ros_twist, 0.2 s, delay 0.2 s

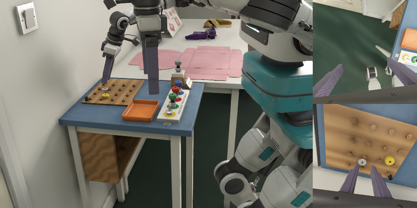R 630 -358 64, 31 -8 -95, 24 97 0, 34. L 481 166 258, 0 0 -100, 0 -100 0, 128. Base. Camera 544 917 561, -9 -89 -45, -99 12 -4

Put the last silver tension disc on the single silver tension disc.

right_twist: {linear: {x: 0.010, y: -0.011, z: -0.020}, angular: {x: 0.00, y: -0.01, z: 0.00}}
right_gripper: {position: 0.034}
left_twist: {linear: {x: 0.000, y: 0.000, z: 0.000}, angular: {x: 0.00, y: 0.00, z: 0.00}}
left_gripper: {position: 0.128}
cmd_vel: {linear: {x: 0.000, y: 0.000}, angular: {z: 0.00}}
